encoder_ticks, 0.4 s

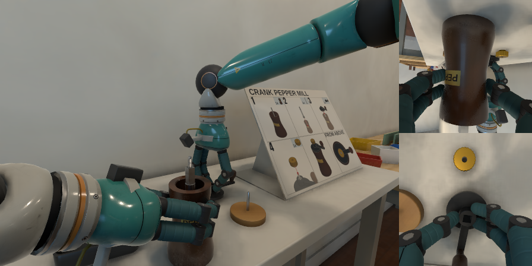R joints 85 78 -87 95 -84 71 -147, 475 -370 33, 0 -1 -100, 100 1 0, 15, tips 0 -16 144, 12 15 145, -12 16 146. L joints 70 26 -73 104 -136 26 112, 379 -222 76, 14 -90 -41, 99 16 -1, 47, tips 0 32 145, 12 -31 146, -12 -33 146. Torso joints 478. Base. Camera 177 -62 229, 73 -66 -17, -67 -74 0
3012,2940,1055,3125,1093,2858,372,15,0,-16,144,12,15,145,-12,16,146,2849,2339,1214,3229,506,2339,3323,47,0,32,145,12,-31,146,-12,-33,146,478,0,0,2048

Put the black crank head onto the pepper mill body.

3014,2941,1056,3126,1094,2860,372,0,0,-6,140,12,9,143,-12,8,143,2847,2338,1215,3229,502,2338,3322,31,0,0,134,12,-6,140,-12,-8,139,478,0,0,2048
